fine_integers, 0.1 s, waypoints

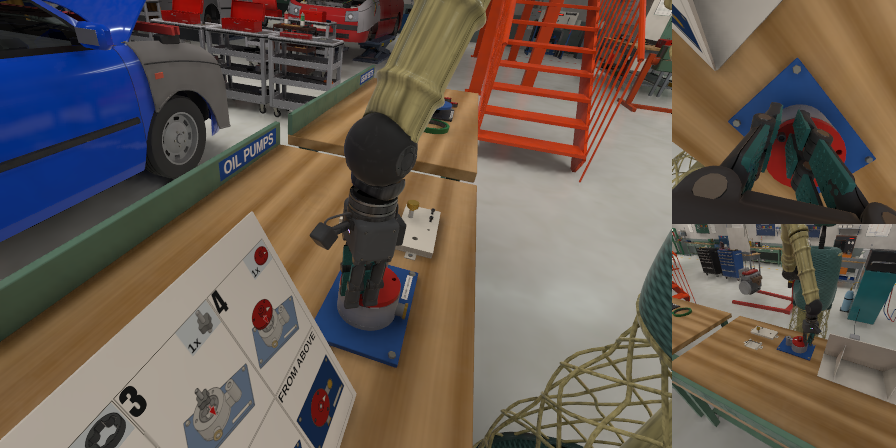R 626 12 90, 0 0 -100, 36 -93 0, 16. Base. Camera 633 422 477, 8 -83 -55, -99 -14 8
62625,1154,9017,-30859,-5829,24,1623,0,0,0

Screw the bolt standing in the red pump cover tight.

62085,1773,8992,-26612,-16691,48,1618,2,2,-3
